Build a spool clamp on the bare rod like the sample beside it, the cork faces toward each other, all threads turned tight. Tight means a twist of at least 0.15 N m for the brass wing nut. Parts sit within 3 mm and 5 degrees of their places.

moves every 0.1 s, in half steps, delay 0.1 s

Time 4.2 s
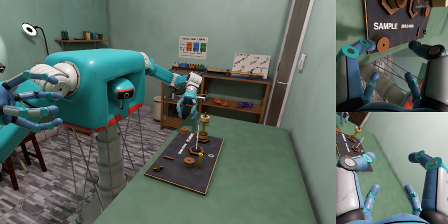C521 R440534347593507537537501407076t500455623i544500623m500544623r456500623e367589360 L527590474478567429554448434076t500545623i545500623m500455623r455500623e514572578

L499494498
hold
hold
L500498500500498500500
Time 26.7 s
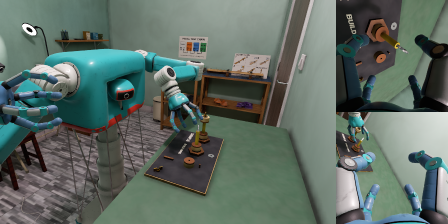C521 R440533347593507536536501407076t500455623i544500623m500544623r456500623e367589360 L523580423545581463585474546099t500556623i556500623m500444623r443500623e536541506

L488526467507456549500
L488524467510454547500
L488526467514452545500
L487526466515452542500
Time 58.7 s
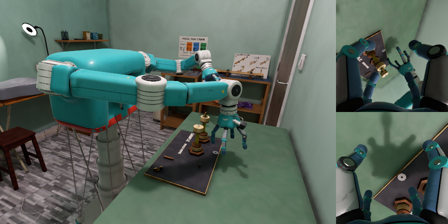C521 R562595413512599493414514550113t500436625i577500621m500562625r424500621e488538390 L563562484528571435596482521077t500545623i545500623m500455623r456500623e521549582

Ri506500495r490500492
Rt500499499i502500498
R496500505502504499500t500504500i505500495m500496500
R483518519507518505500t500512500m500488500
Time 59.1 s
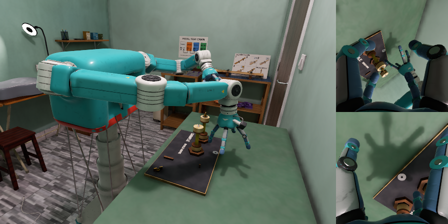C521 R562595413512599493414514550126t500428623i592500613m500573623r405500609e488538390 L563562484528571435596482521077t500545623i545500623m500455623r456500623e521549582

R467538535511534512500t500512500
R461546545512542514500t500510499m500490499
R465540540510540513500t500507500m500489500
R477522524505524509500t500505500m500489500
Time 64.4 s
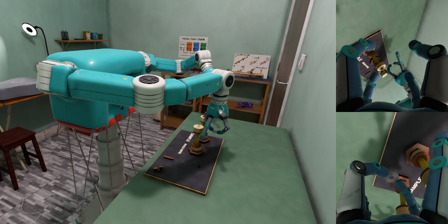C521 R548585422501600500434501575018t500484612i584500618m500515611r416500618e487538385 L563562484528571435596482521077t500545623i545500623m500455623r456500623e521549582

R420442501501500502500i496500502
R438460501i495500503
R464480502
hold
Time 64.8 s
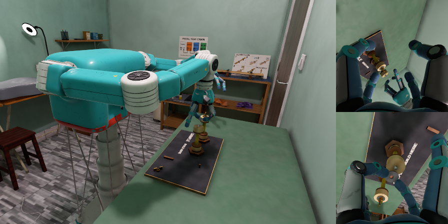C521 R534574422501600500434500575018t500484611i580500620m500515612r416500618e483533373 L563562484528571435596482521077t500545623i545500623m500455623r456500623e521549582

hold
hold
R497514502
R495530503502500499500
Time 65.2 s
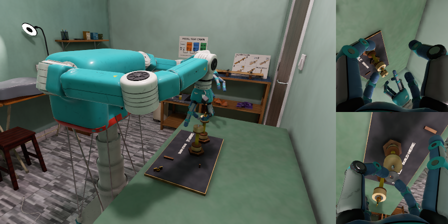C521 R533574423500600501434500575018t500484611i578500621m500515612r416500618e483533372 L563562484528571435596482521077t500545623i545500623m500455623r456500623e521549582

R497528502
R498514501
R498508501
R498506501
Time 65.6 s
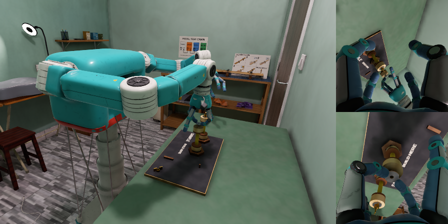C521 R533580423501600501434499575018t500484611i578500621m500515612r416500618e482536371 L563562484528571435596482521077t500545623i545500623m500455623r456500623e521549582

R498506501
R498506501
hold
hold
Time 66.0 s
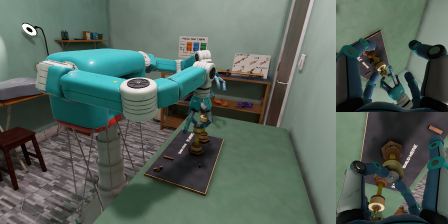C521 R533582423501600501434499575018t500484611i578500621m500515612r416500618e482537371 L563562484528571435596482521077t500545623i545500623m500455623r456500623e521549582

hold
R498500501
R498504501
hold
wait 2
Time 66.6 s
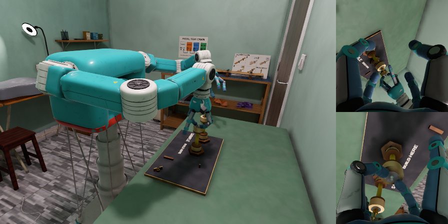C521 R533583423501600501434499575018t500484611i578500621m500515612r416500618e482538371 L563562484528571435596482521077t500545623i545500623m500455623r456500623e521549582

Rt500503498m500495497
Rt500499500m500499500
Rt500498500m500502500
Rt500497500m500503500
Rt500496500m500505500
Rt500495500i509500495m500507500r494500496
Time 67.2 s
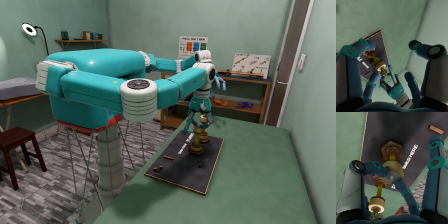C521 R533583423501600501434499575021t500482611i578500621m500516612r416500618e482538371 L563562485528571435596482521077t500545623i545500623m500455623r456500623e521549582

Ri513500491m500505500r491500493
Ri512500492
hold
Ri505500496r495500496
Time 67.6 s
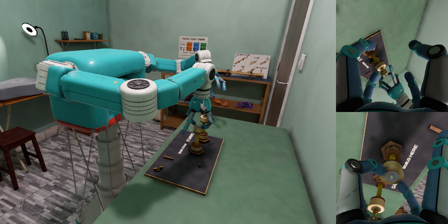C521 R533583423501600501434499575031t500478611i588500616m500522612r409500613e482538371 L563562484528571435596482521077t500545623i545500623m500455623r456500623e521549582

hold
hold
R497488499i503500497r499500499
R497472499
R498462501i504500497
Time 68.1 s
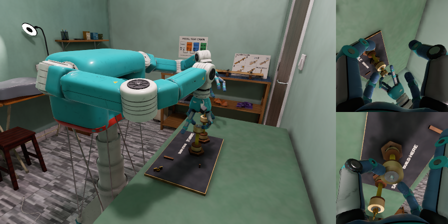C521 R533582423501600501434499575032t500477611i590500614m500523612r404500609e482538371 L563562484528571435596482521077t500545623i545500623m500455623r456500623e521549582

R498460501r499500499
R498470501r498500498
Ri503500497
R498494501i503500497
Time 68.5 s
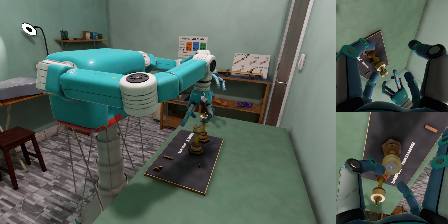C521 R533575423501600501434500575032t500477611i593500612m500523612r405500610e482534371 L563562485528571435596482521077t500545623i545500623m500455623r456500623e521549582

Ri503500497
hold
Ri503500497
Ri502500498
Rt500494505i499500501m500506505r501500501
Rt500483510i493500505m500521512r509500506
Rt500465513i486500509m500534513r517500511
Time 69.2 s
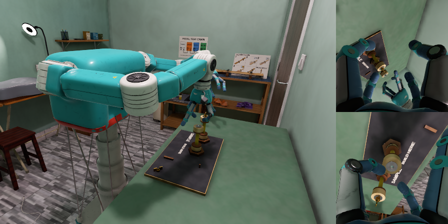C521 R533575423501600501434499575034t500476613i592500613m500523613r405500610e482534371 L563562484528571435596482521077t500545623i545500623m500455623r456500623e521549582

Rt500458507i483500509m500540507r519500511
Rr514500507
Rt500482498i492500503m500519498r508500504
Rm500509498
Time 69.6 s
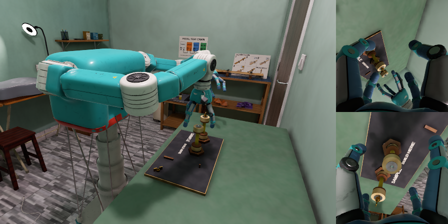C521 R533575423501600501434499575121t500431624i575500622m500566625r425500622e482534372 L563562484528571435596482521077t500545623i545500623m500455623r456500623e521549582

hold
R495498496500496500500t500504499i495500500m500497499r505500500
R477502481500480500500t500512499i487500500m500489499r513500500
R454508464500458500500t500512500i488500500m500489500
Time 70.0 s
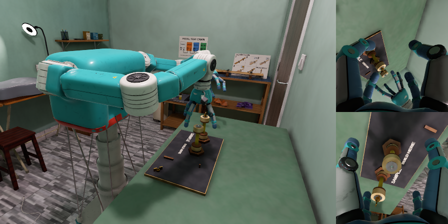C521 R533575423501600501433499574126t500428623i572500623m500571624r428500623e482534371 L563562485528571435596482521077t500545623i545500623m500455623r456500623e521549582

R432514444500438500500t500510500i488500500m500489500r511500500
R418518432497424499500t500507500i488500500m500489500r511500500
R410520427497418499500t500506500i488500500m500489500r512500500
R408518428498418501500t500505500i488500500m500489500r511500500
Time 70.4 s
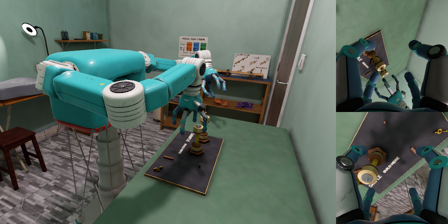C521 R520578412501600501408500540102t500442623i556500623m500557623r443500623e473537357 L563562484528571435596482521077t500545623i545500623m500455623r456500623e521549582

R411520428498418501500t500505500i488500500m500489500r511500500
R415526431498420501500t500507500i488500500m500489500r512500500
R428548442499434503500t500508500i488500500m500488500r512500500e423514445
R447568459499450503500t500509500i488500500m500488500r512500500
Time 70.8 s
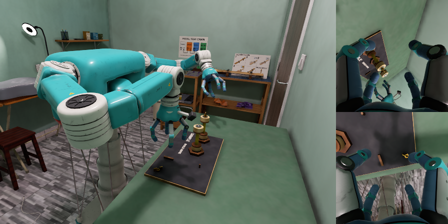C521 R501583397501600500402501481082t500449623i542500623m500544623r456500623e456540340 L563562484528571435596482521077t500545623i545500623m500455623r456500623e521549582

R472572479498472501500t500509500i490500500m500488500r512500500
R492560493t500511500i495500500m500494500r506500500
R500534500500500500500t500512500i496500500m500494500r505500500
Ri499500500m500498500r501500500
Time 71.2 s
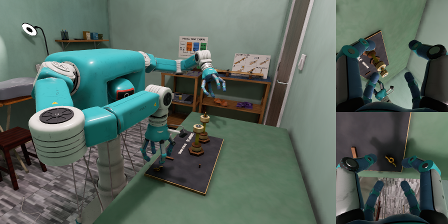C521 R494597391500600500409500458058t500460623i530500623m500531623r469500623e447546335 L563562484528571435596482521077t500545623i545500623m500455623r456500623e521549582

Rt500503499i492500498m500492498r508500498
Rt500503500i499500500m500499500r502500500
Rt500503499i497500499m500496499r504500499
Rt500507499i494500498m500493498r506500498
